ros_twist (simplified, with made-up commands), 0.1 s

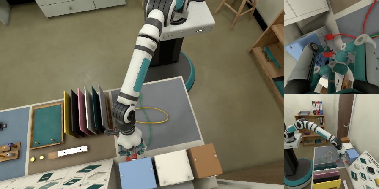R 760 -376 96, 46 -1 -89, -21 97 -12, 39, tips 0 -22 146, 26 -8 108, 20 28 146, -15 20 147, 20 7 93. Base. Camera 859 -324 927, -40 4 -91, 19 98 -4

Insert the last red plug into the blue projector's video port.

twist: {linear: {x: 0.019, y: 0.008, z: 0.009}, angular: {x: 0.15, y: -0.10, z: -0.32}}
gripper: {position: 0.039}
thumb: {thumb_x: 0.000, thumb_y: 0.000, thumb_z: 0.000}
index: {index_x: 0.000, index_y: 0.000, index_z: 0.000}
middle: {middle_x: 0.000, middle_y: 0.000, middle_z: 0.000}
ring: {ring_x: 0.000, ring_y: 0.000, ring_z: 0.000}
little: {little_x: 0.000, little_y: 0.000, little_z: 0.000}
cmd_vel: {linear: {x: 0.000, y: 0.000}, angular: {z: 0.00}}
